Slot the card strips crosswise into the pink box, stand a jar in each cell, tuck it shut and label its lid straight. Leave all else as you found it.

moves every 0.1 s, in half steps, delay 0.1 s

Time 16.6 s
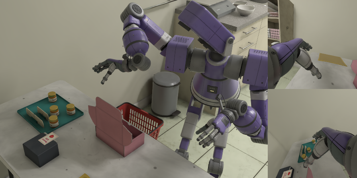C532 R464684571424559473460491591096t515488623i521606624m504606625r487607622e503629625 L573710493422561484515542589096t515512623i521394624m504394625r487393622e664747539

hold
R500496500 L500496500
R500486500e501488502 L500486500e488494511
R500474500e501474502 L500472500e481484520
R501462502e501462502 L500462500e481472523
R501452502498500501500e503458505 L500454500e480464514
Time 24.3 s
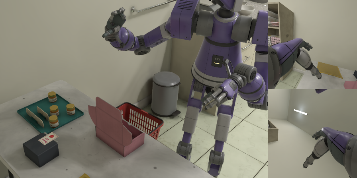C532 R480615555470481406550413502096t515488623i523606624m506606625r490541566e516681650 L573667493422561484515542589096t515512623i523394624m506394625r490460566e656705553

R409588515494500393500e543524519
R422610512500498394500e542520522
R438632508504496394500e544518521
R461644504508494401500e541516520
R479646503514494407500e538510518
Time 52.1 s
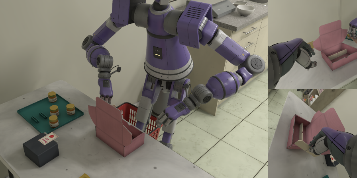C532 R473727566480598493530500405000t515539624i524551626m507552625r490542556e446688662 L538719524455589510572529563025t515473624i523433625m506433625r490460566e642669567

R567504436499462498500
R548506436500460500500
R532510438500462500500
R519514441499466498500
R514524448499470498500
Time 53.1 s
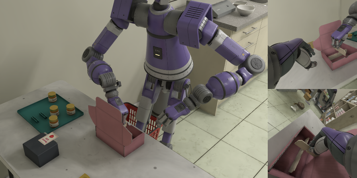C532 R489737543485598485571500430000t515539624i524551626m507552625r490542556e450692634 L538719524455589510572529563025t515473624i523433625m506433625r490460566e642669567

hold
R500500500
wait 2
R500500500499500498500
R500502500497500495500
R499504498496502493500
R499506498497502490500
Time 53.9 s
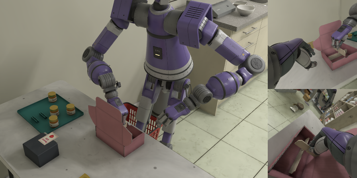C532 R489738543488598484571498429000t515539624i524551626m507552625r490542556e450692635 L538719524455589510572529563025t515473624i523433625m506433625r490460566e642669567

R500506500497500490500
R498504501497500490500
hold
R500502500498502497500
Rt502517493i498491496m499494497r500501500
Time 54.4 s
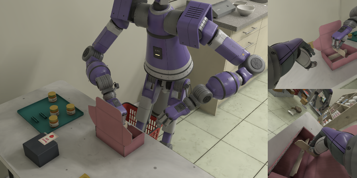C532 R489739543494598482570491429000t515539624i524551626m507552625r490542556e449692637 L538719524455589510572529563025t515473624i523433625m506433625r490460566e642669567

hold
hold
R500502500
R500504500499500498500
R502506499
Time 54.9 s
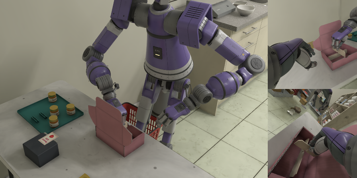C532 R489739543495598481569490428000t515539623i524551626m506553625r490543556e450693637 L538719524455589510572529563025t515473624i523433625m506433625r490460566e642669567

R499508498
R502510499
R500512500500502500500
R500514500
R500514500
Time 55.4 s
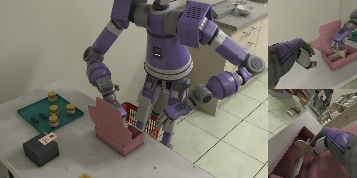C532 R489742542495598481569489428000t515539623i524551626m506553625r490543556e450693637 L538719524455589510572529563025t515473624i523433625m506433625r490460566e642669567

R500518500
R500520500
R500520500
R501518502
R501514502
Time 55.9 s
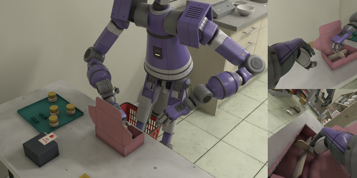C532 R489745542495598481568489428000t515539623i524551626m506553625r490543556e451694638 L538719524455589510572529563025t515473624i523433625m506433625r490460566e642669567

R502512499
hold
R501506502
hold
Rt504516494m499492497
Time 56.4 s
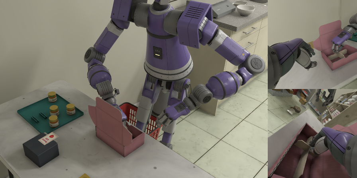C532 R489747542495598481568489428000t515539623i524551626m506553625r490543556e452694638 L538719524455589510572529563025t515473624i523433625m506433625r490460566e642669567

hold
hold
Rt501509497i498495498m500496498
Rt499500500i500499500m501500500
Rt500499500i500501500m500501500
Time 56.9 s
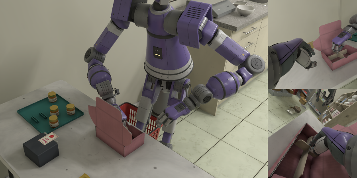C532 R489747542495598481568489428000t515538624i524551626m506552625r490543556e452694638 L538719524455589510572529563025t515473624i523433625m506433625r490460566e642669567

Rt500499500i500501500m500502500
Rt500498499i500502499m500503499
Rt500498500i500503500m500503500
Rt500493500i500510500m500507500r500498504
Rt500492501i500508500r500499505
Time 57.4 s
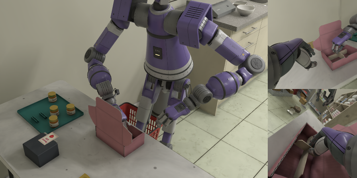C532 R489747543495598481568489428004t515536623i524555626m506556625r490543556e452695638 L538719524455589510572529563025t515473624i523433625m506433625r490460566e642669567

Rt500491501i499505500r500499505
Rt501493501r500499506
R500494500t501494501
R500484500r500499504
R504474495t500500501
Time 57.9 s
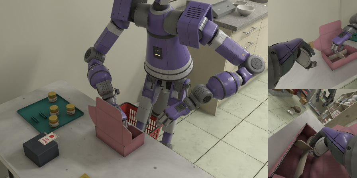C532 R489747543495598481569489428020t515527624i524561626m506562625r490541564e452694638 L538719524455589510572529563025t515473624i523433625m506433625r490460566e642669567

R510470490502498503500t500505500
R514480485503498505500t500506500
R512500489503498505500
R506516494
R503520498
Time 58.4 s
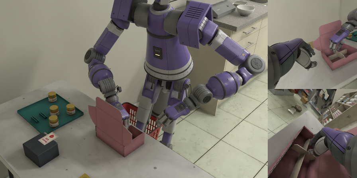C532 R491743540492598483570493429015t515531625i523561626m506562625r490540566e452694634 L538719524455589510572529563025t515473624i523433625m506433625r490460566e642669567

R500520500
R500522500
R500522500
R501520502
R499522503t502500500
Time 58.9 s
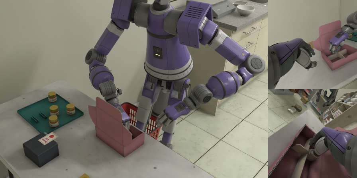C532 R491746540492598482570493429014t513532624i523561626m506562625r490540566e454695633 L538719524455589510572529563025t515473624i523433625m506433625r490460566e642669567

hold
R500508500t501500500
hold
hold
R500494500t500494500i500506500m501506500
R500480500t500487500i500511500m501511500
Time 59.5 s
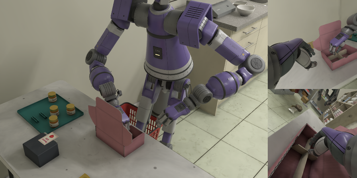C532 R491748540492598483570493429015t515532624i523561626m506562625r490540566e454695634 L538719524455589510572529563025t515473624i523433625m506433625r490460566e642669567

R500462500t500482500i500516500m500516500
R496450505t500484500i500516500m500516500
R475454528499506503500
R452466553500514504500
R438478572501518506500
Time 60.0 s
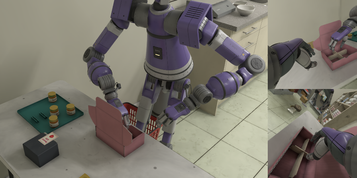C532 R488738544490598483568494427055t515511624i524582626m506582625r490540566e451693636 L538719524455589510572529563025t515473624i523433625m506433625r490460566e642669567

R432484578499518507500
R429492582499518507500
R431494576499518505500
R429498577499518505500
R426500577499518507500
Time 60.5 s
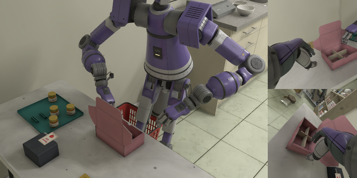C532 R470734564483597484555496416057t515510624i524582626m506583625r490540566e442685659 L538719524455589510572529563025t515473624i523433625m506433625r490460566e642668567

R423502571501518506500
R420502566501520506500
R416502562499520507500
R414502558499520507500
R409502554499522507500
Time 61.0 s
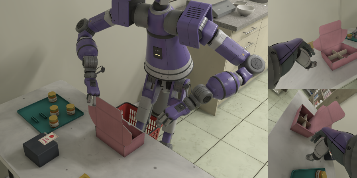C532 R449735582474596487540498408057t515510624i524582626m506583625r490540566e436669678 L538719524455589510572529563025t515473624i523433625m506433625r490460566e642668567

R409502550499522507500
R409504547499522507500
R412506543499522507500
R428512534499518507500
R448516525500512504500
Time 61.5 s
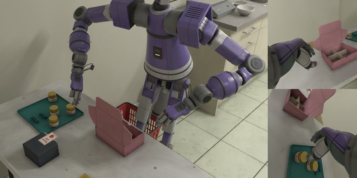C532 R427735593467594492523499403057t515510624i524582626m506583625r490540566e433653685 L538719524455589510572529563025t515473624i523433625m506433625r490460566e642669567

R471516514
R490512503501502502500
hold
hold
hold
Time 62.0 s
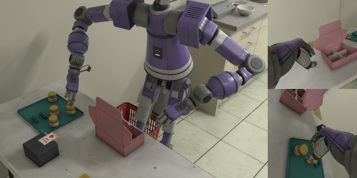C532 R420738596465593494518500402057t515510624i524582626m506583625r490540566e434653686 L538719524455589510572529563025t515473624i523433625m506433625r490460566e642669567

R502512503
R505524504
R506536506
R504538502
R501538502
R500530500
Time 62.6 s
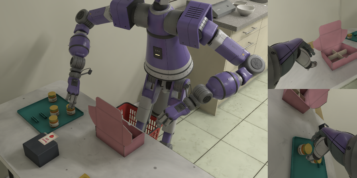C532 R421745597465593494518500402057t515510624i523582626m506583625r490540566e436658686 L538719524455589510572529563025t515473624i523433625m506433625r490460566e642669567

R500518500
hold
hold
hold
Rt500507500i500495500m500495500
hold
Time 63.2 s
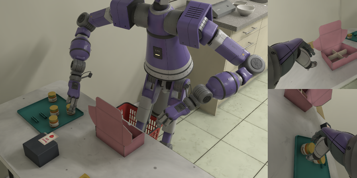C532 R421749597465593494518500402057t515511624i523582626m506583625r490540566e437662685 L538719524455589510572529563025t515473624i523433625m506433625r490460566e642669567

Ri500495500m500495500
Rt500504500i500495500m500495500
Rt500504500i500494500m500495500
Ri500494500m500495500
Rt499500500i500494500m500499500
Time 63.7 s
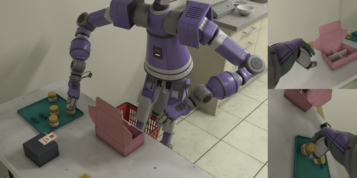C532 R421749597465593494518500402041t515518625i524573626m506575626r490540566e437662685 L538719524455589510572529563025t515473624i523433625m506433625r490460566e642669567

Rt500503499i500498499m500498499
Rt501511498i500496499m500495498r500500498
Rt502519496i499494498m500492497r500500497
R500494500i499492498
R500480500t501518496i499491498m500491498r500500497
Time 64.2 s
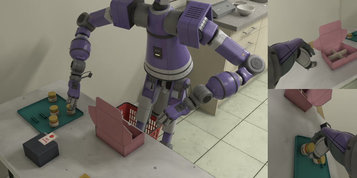C532 R421749597465593494518500402038t515520624i524572625m507573625r490540564e437662685 L538719524455589510572529563025t515473624i523433625m506433625r490460566e642669567

R505462497r500500497
R514444492
R535438480500498500500r500500497
R563444464500494500500
R584458450500492500500
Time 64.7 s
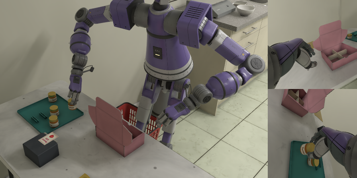C532 R426737595465593493519500402037t516520624i524571625m507573625r490540559e435655686 L538719524455589510572529563025t515473624i523433625m506433625r490460566e642669567

R592466443500492500500t501517497r500501498
R593472440500492500500
R591474441500492500500
R592476439499492498500r500501499
R590478435499492498500
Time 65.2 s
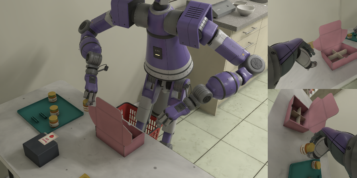C532 R450729580465593491526500403037t516520624i524571625m507573625r490541557e440671680 L538719524455589510572529563025t515473624i523433625m506433625r490460566e642669567

R586484433500492500500
R585490431500492500500
R586500428499494498500
R583512427498494501500
R580518422498494501500
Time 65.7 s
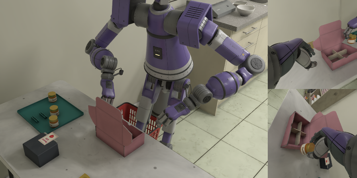C532 R472727562466593489532500405037t516520624i524571625m507573625r490542556e450692660 L538719524455589510572529563025t515473624i523433625m506433625r490460566e642669567

R575520421500494500500
R566516414499494498500
R551504409499496498500
R535496411
R519494425
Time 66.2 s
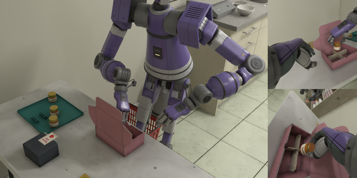C532 R489730539467593487536500407037t516520624i524571625m507573625r490542556e465702636 L538719524455589510572529563025t515473624i523433625m506433625r490460566e642669567

R507500452
R502504478
R500506496
hold
hold
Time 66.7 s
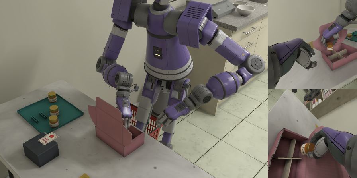C532 R491730531467593487536500407037t516520624i524571625m507573625r490542556e468701625 L538719524455589510572529563025t515473624i523433625m506433625r490460566e642669567

R500500500
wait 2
R502514499
R502530499
R502548499
R500556500
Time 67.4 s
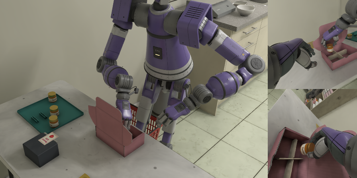C532 R491735531467594487536500407037t516520624i524571625m507573625r490542556e469702626 L538719524455589510572529563025t515473624i523433625m506433625r490460566e642669567

R500556500
R500546500
R500536500t502518496m499491497r500501499
R500528500
R500520500
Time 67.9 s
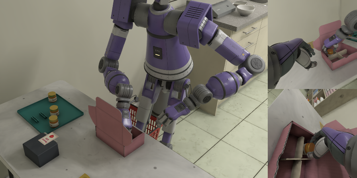C532 R491747530467593487536500407037t516520624i524571625m506573625r490543556e471703628 L538719524455589510572529563025t515473624i523433625m506433625r490460566e642669567

R500512500
hold
hold
hold
Rt500509499i499496500m500496499
Rt500499500i500500501m500499500
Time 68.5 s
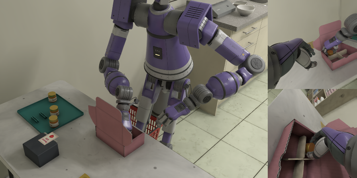C532 R491749530467593487536499407037t516520624i524571625m506573625r490543555e472703629 L538719524455589510572529563025t515473624i523433625m506433625r490460566e642669567

Ri500501500m500501500
Rt500499500i500501500m500501500
Rt500499500i500502499m500502500
Rt500498500i500502500m500502500
Rt500498500
Rt500499500i500502500r500499502
R500494500t499500500i500502500r500498506
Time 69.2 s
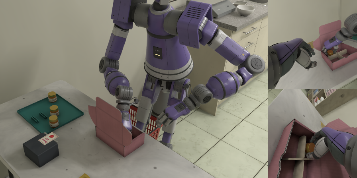C532 R491749530467593487536500407043t516517624i524575625m506576625r490543555e472703629 L538719524455589510572529563025t515473624i523433625m506433625r490460566e642669567

R500482500r500498508
R499466503m500501500r500498506
R499454510r500499504
R495450532r500500503e474494519
R490454563501498502500r500500502e465494548
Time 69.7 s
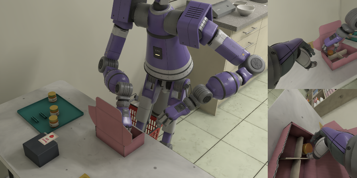C532 R491743531467593487536499407045t515516624i524577626m506577625r490540564e471703629 L538719524455589510572529563025t515473624i523433625m506433625r490460566e642669567

R479462588
R469468598
R455478595
R440486592502502499500
R428496584502504499500
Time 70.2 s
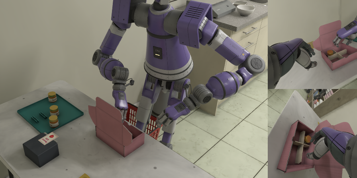C532 R486734550467593486537500407046t515516624i524577626m506577625r490540566e460700648 L538719524455589510572529563025t515473624i523433625m506433625r490460566e642668567

R420500578500506500500
R416502571500506500500
R413502566500506500500
R408504561501506502500
R402504558501506502500
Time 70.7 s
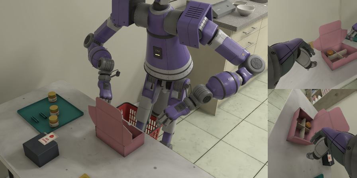C532 R464733572467593488533499406046t515516624i524577626m506577625r490540566e446685671 L538719524455589510572529563025t515473624i523433625m506433625r490460566e642668567

R399504548500506500500
R396504541500506500500
R394506533502508499500
R394504528500508500500
R392504525500508500500
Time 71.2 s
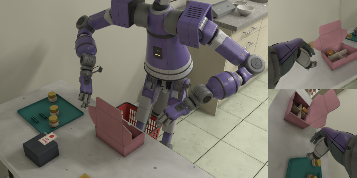C532 R437734584466593490527500404046t515516624i524577626m506577625r490540566e436664681 L538719524455589510572529563025t515473624i523433625m506433625r490460566e642668567

R393504522500508500500
R390504521501508502500
R392506520501508502500
R409510517500508500500
R427514514500506500500
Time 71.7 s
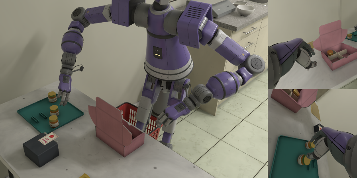C532 R412735590465593492521500402046t515516624i524577626m506577625r490540566e431652680 L538719524455589510572529563025t515473624i523433625m506433625r490460566e642669567

R455516510500504500500
R481514504
R496510500
hold
hold
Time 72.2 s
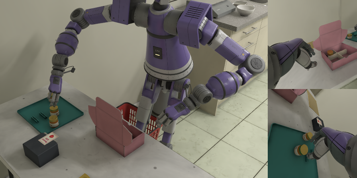C532 R399738592465593493517500402046t515516624i524577626m506577625r490540566e430654678 L538719524455589510572529563025t515473624i523433625m506433625r490460566e642669567

R502500499
hold
hold
hold
R501512502t500495500i500506500m500505500
R503524505t500494500
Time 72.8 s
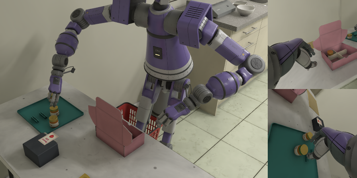C532 R398738592465593494517500402046t515516624i524577626m506577625r490540566e430654678 L538719524455589510572529563025t515473624i523433625m506433625r490460566e642669567

R505536504
R502538503t500498500m500502500
R501538502
R500530500
R500518500
